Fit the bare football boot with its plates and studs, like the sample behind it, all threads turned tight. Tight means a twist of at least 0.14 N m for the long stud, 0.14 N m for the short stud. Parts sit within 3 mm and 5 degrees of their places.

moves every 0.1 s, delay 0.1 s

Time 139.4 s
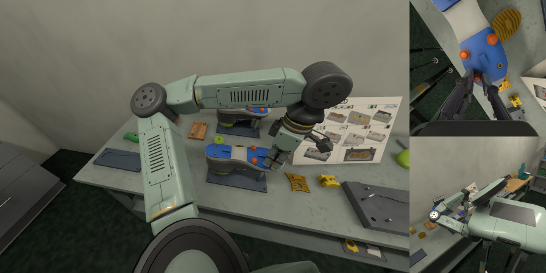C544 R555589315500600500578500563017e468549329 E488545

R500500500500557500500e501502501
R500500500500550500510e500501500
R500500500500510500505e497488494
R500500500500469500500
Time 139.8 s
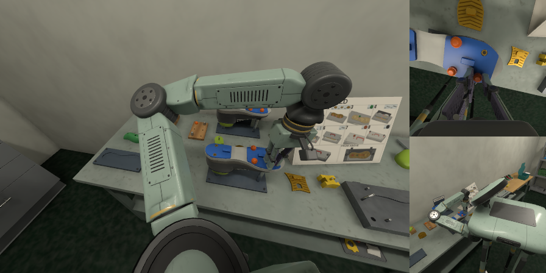C544 R555589315500600500600500499018e468550329 E488545

R500499500500448500500
R500500500499444500500e496487493
R500500500500443500500e499497499
R500501500500442500500e500500500
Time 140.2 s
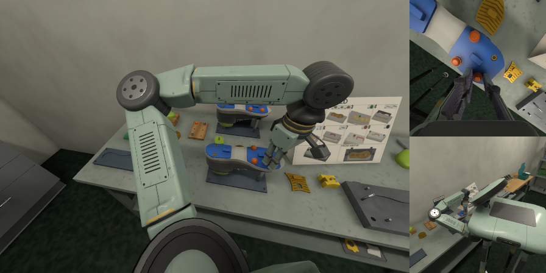C544 R555589315500600500583500556022e466541325 E488545

R500500500500442500500e499499499
R500500500500449500478e499499499
R500500500500483500500e501508505
R500500500500521500500
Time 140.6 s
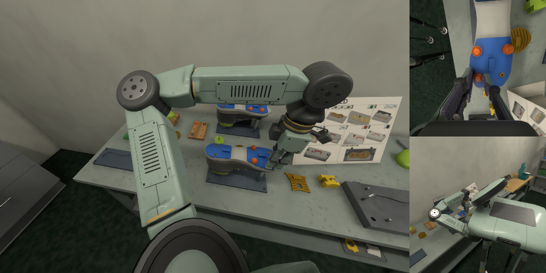C544 R555589315500600500513500599019e466542325 E488545

R500500500500541500500
R500500500500544500500
R500500500500543500500e503511505
R500500500500543500500e501505502
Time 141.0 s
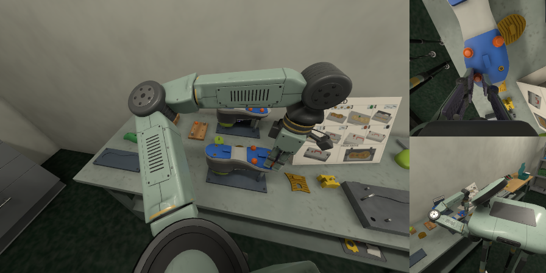C544 R555590315500600500563500577017e468550329 E488545

R500500500500544500500e499499499
R500500500500541500500e500500500
R500499500500529500500
R500499500500516500500
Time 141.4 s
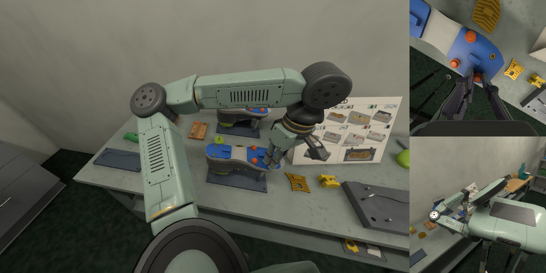C544 R555589315500600500596500528017e469551329 E488545

R500499500500508500500e500498499
R500499500500505500500e498493497
Re498494497
hold
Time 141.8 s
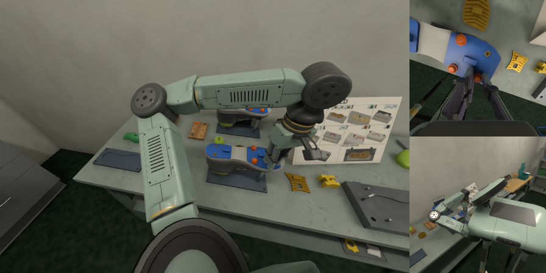C544 R555589315500600500598500518017e468550329 E488545

hold
hold
hold
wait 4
R500498500500514500500
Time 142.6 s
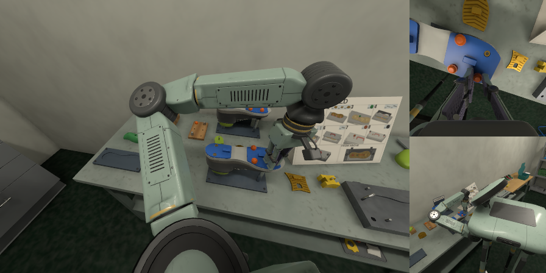C544 R555589315500600500598500518017e468549329 E488545

R500498500500525500500e499497499
R500499500500523500500
R500499499500513500500e499496498
R500499499500507500500
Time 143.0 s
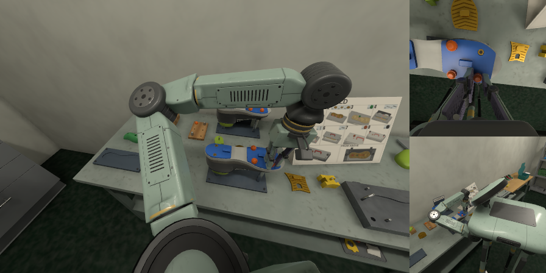C544 R555589315500600500600500490017e468549329 E488545

R500499500500505500500
hold
hold
R500499500500501500510
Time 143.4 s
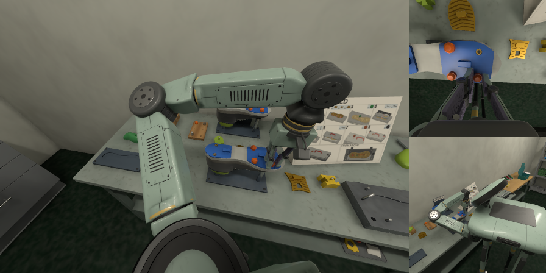C544 R555589315500600500599500486017e468549329 E488545

R500499500500501500507
hold
hold
R500497500
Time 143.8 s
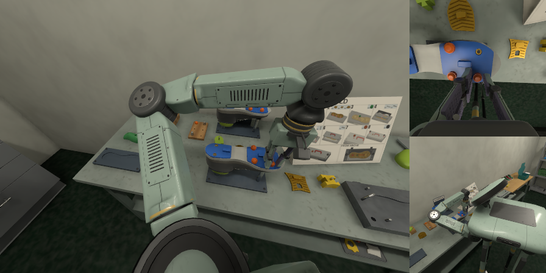C544 R555589315500600500599500486024e468549329 E488545

R499481501
R497466504500498500506
R488469518503490497500
R478480534507480494500
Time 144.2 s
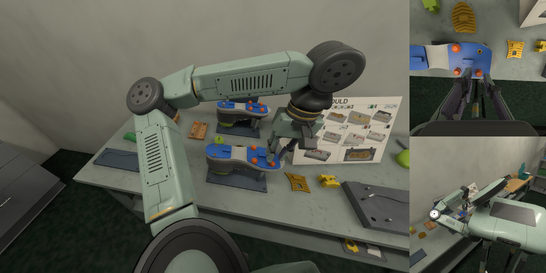C544 R554579316501600501599499488026e468546328 E488545

R471494544509473493500
R470503546510469492500
R470508545510469492500
R470509546509469492500
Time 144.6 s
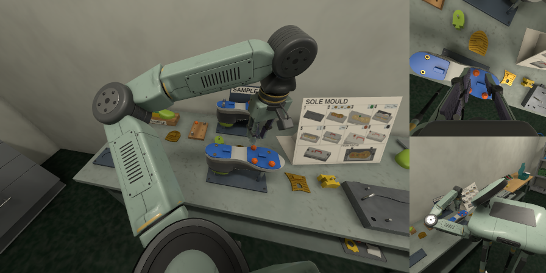C544 R540578337509598518594486532030e449546318 E488545

R469510546507468492500
R469511545504469493500
R469511546501469494500
R470511545500469494500
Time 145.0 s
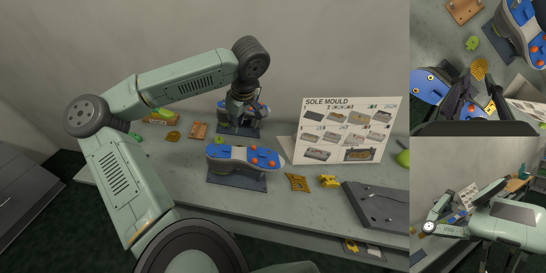C544 R527582356508596528568474569030e440549311 E488545

R470512545500469494500
R470513545500469493500
R471514544501469493500
R470516544501469493500
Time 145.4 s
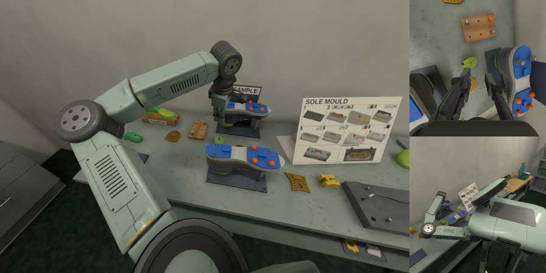C544 R514588375504595530527470591030e437551310 E488545

R470518544501469493500
R471520544500469492500
R472524542498469492500e505516511
R473527540495469493500
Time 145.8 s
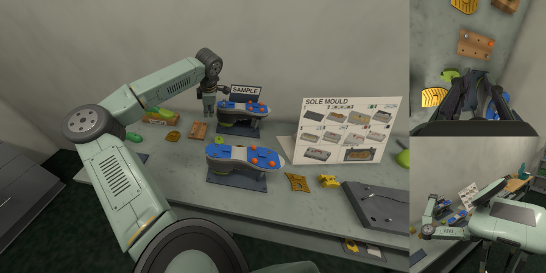C544 R503595391501595531487470594030e437554311 E488545

R475532538491468494500
R478534535488469494500
R479536532487470495500
R482535527487472496500
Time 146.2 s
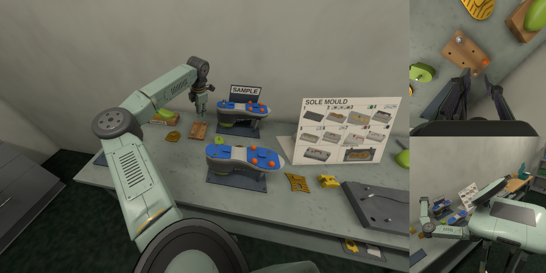C544 R490610408500599514439489579030e447563322 E488545

R489531517488477498500
R496523508492484499500
R500514503496491500500
R500506501498496500500
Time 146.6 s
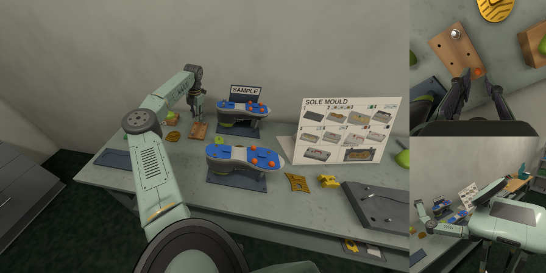C544 R487620413500600501421500561030e456568328 E488545

hold
hold
hold
hold
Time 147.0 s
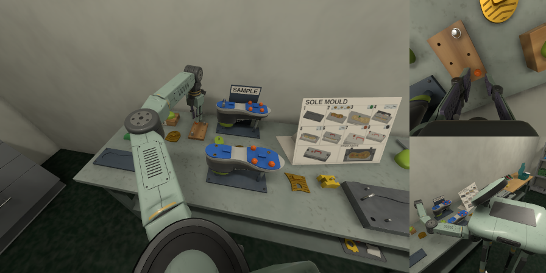C544 R487621413500600500420500560030e456568328 E488545

hold
hold
R501501500
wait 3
R500508501
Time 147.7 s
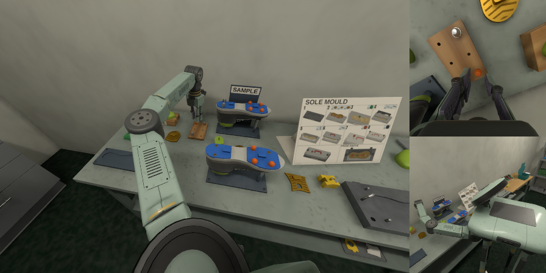C544 R487621413500600500420500561030e456568328 E488545

R500516501500501501500
R500517501
R501513501
R500507500
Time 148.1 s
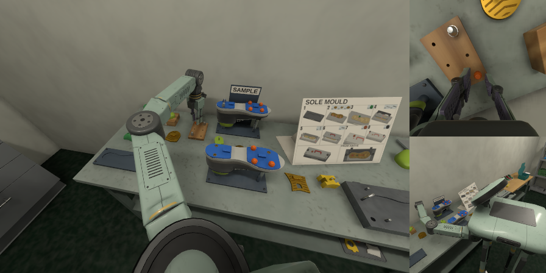C544 R487626413499600500421500561030e457571329 E488545

R500504500
hold
hold
R500500500500500500470
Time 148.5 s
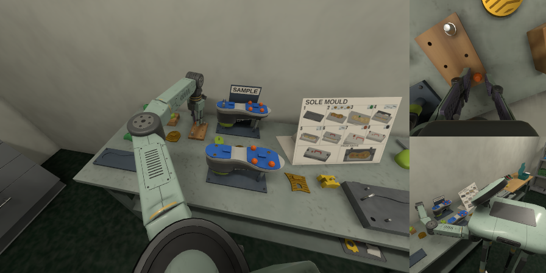C544 R487628413499600500421500561030e457572329 E488545

hold
hold
hold
hold
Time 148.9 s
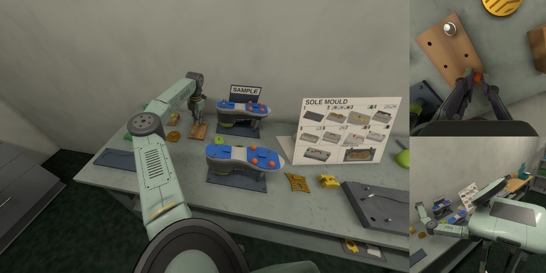C544 R487628413499600500421500561018e457572329 E488545

hold
hold
hold
hold
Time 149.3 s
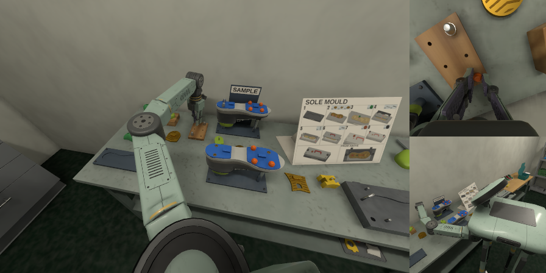C544 R487628413499600500421500561017e457572329 E488545

hold
R500481499
R502462498501499500500
R509453489506496500500
R517455479511494500500
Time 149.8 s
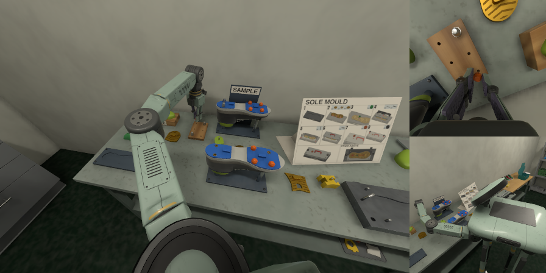C544 R489615412499600504419497559017e454565327 E488545

R524462468514492499500
R529468463514490497500e468487475
R531474461513490495500
R532476459511490494500
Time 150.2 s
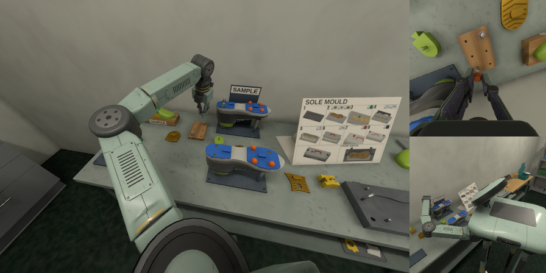C544 R500601397500597524412488547017e441558316 E488545

R533477458507490494500
R533477458503490494500
R533478459500490494500
R533478458498491494500
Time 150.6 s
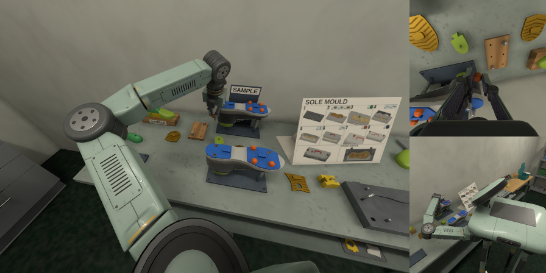C544 R514591380504595532406492533017e438552311 E488545

R533479457497491494500
R533480457497491494500
R535481456497490494500
R534482456496490494500
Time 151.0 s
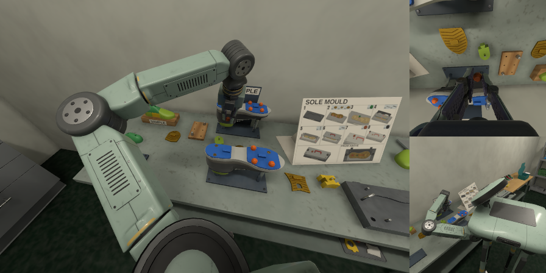C544 R528583362507595530402501520017e442545311 E488545

R535484455493490495500
R535487455490491496500e524494515
R535492455488491498500e530503523
R534497456487490501500e534496520
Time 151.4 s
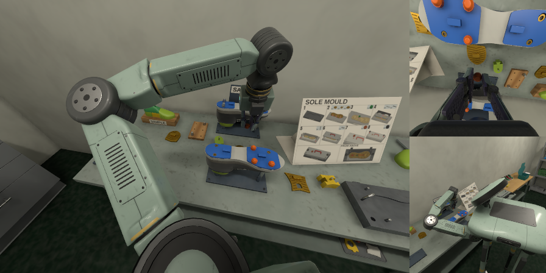C544 R541577345509597522401508507017e448540314 E488545

R533504456486490503500
R530509459488491504500e536495516
R524510468490493504500e532507519
R516508479493495503500e524507514
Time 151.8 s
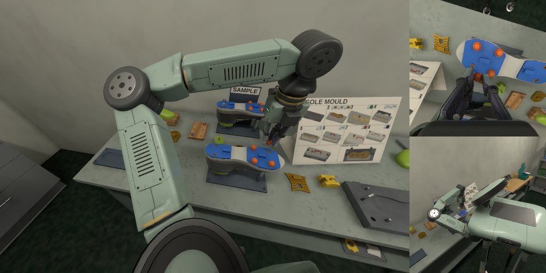C544 R554579328503600505400503492017e463538321 E488545

R509505488496497502500e513503506
R504501495
R501500499499500500500
hold
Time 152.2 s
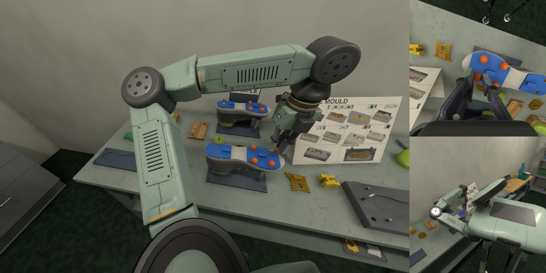C544 R558581323500600500401500489017e469539325 E488545

hold
R500506506500499500500
R499512512500498500500
R499515513500498500500
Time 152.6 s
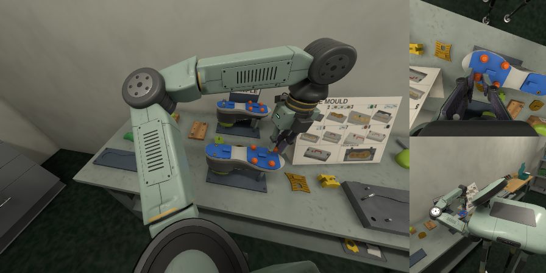C544 R557583325500600500401500487017e469541326 E488545

R499513509
R499509504501499500500
R500506501
R500505500
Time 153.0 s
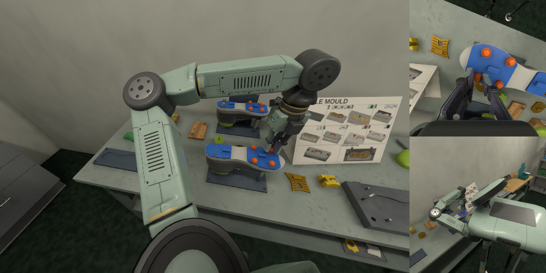C544 R557587328500600500401500486017e468542326 E488545

R500504500499504500500
R501502500499523500500
R501502500500544500500
R501502500500556499500
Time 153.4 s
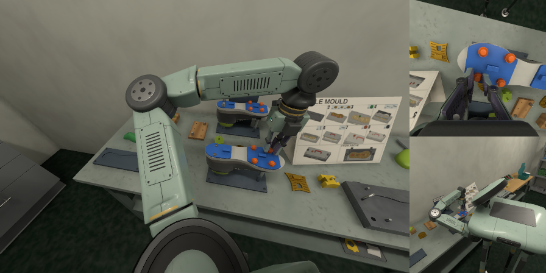C544 R557588328500600500400500507017e469544327 E488545

R501502500499558500500e502513506
R501502499500558500500e500501501
R501502499500554500500e499500500
R501500500499536500500
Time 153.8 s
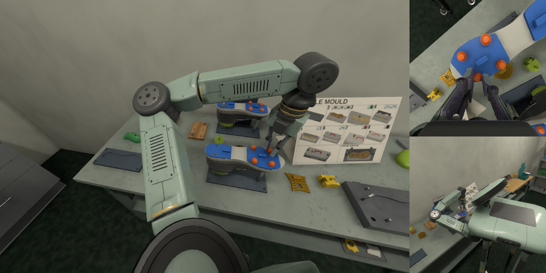C544 R557589328500600500438500578017e470549329 E488545

R500497500
hold
R500497500500501499500
hold
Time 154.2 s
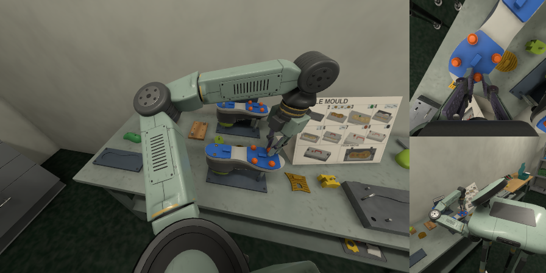C544 R557588328500600500455500590017e470550329 E488545

hold
R500497500500476500510
R500498499500453500505
R500500499500444500500
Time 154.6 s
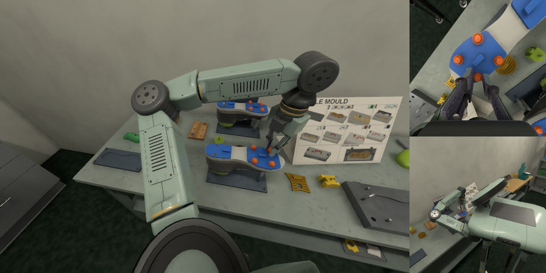C544 R557588328500600500429500571022e469545328 E488545

R500503500500443500500e496485492
R499503500500443500500e498493496
R499503500500450500478e499505502
R500502500500490500500e502518509
